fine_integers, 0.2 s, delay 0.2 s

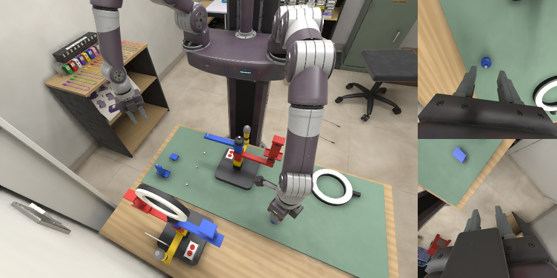R 419 -304 197, -1 0 -100, 77 -64 -1, 33. L 547 323 85, 1 0 -100, -92 40 -1, 44. Base. Camera 806 265 765, -53 -33 -78, -41 90 -11
41898,-30352,19720,-28393,-13288,105,3345,54681,32298,8497,-17176,26175,-100,4377,0,0,0

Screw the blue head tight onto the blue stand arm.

41856,-30384,19711,-28385,-13284,108,3345,55061,32428,6586,-18223,25527,26,4377,3,12,-3
